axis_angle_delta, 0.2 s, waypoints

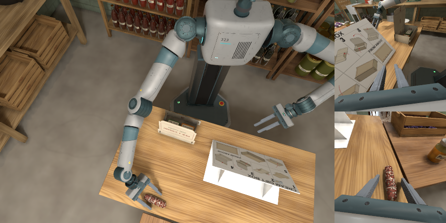R 804 -369 23, 41 58 -71, 81 -58 -1, 78. L 418 203 144, 26 -72 -64, -94 -34 0, 30. Base. Camera 873 -321 1305, -42 1 -91, -2 100 2

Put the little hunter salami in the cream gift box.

right position: 0.1 0.1 -0.3; rotation: -0.92 -0.19 -0.34 0.3
left position: 0.0 0.0 0.0
base: 0.0 0.0 0.0
